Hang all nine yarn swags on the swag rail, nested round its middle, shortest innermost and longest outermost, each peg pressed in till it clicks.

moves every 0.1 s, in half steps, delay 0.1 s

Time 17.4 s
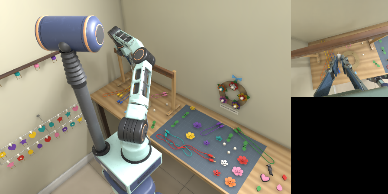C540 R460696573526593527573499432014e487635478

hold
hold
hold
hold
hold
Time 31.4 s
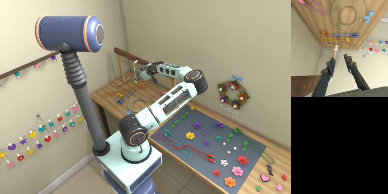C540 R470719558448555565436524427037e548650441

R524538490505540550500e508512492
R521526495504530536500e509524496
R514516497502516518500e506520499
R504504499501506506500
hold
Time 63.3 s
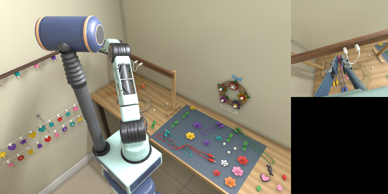C540 R455695578549571551572500431014e459618467

hold
hold
hold
hold
hold
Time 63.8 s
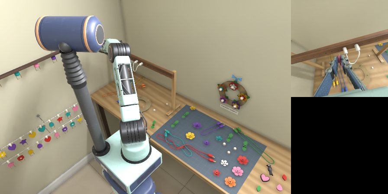C540 R455695578549571551572500431014e459618467

hold
hold
hold
hold
hold
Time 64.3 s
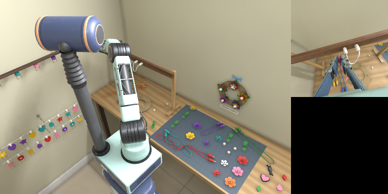C540 R455695578549571551572500431014e459618467

hold
hold
hold
hold
hold
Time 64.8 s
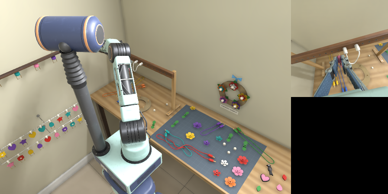C540 R455695578549571551572500431014e459618467

hold
hold
hold
hold
hold
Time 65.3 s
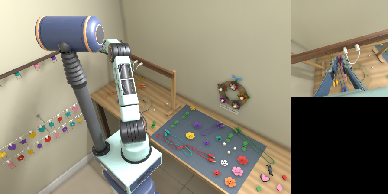C540 R455695578549571551572500431014e459618467

hold
hold
hold
hold
hold
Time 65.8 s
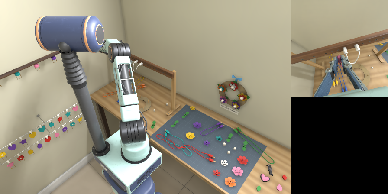C540 R455695578549571551572500431014e459618467

hold
hold
hold
hold
hold
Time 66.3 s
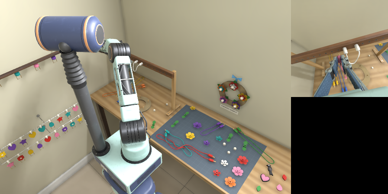C540 R455695578549571551572500431014e459618467

R505500503
R508498506
R510498510
R513500511
R513500511
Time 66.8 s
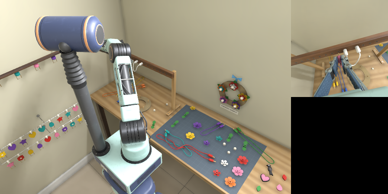C540 R457694580549571551572500431014e460619468

R511500512
R508500510
R508500508
R508500508
hold
